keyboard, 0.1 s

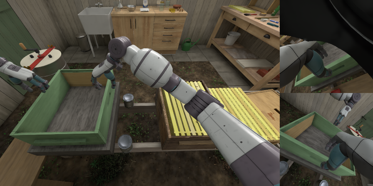R -197 458 454, 2 100 0, -100 2 -2, 58, tips 21 19 153, 29 97 155, 6 97 154. L -606 474 444, 0 100 1, -100 0 -3, 58, tips 22 -18 153, 30 -97 155, 6 -97 154. Base. Head 0 49. Camera 1420, 0 75 66, 100 0 0

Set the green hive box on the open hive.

R> a3 f9 x1 L> a1 f4
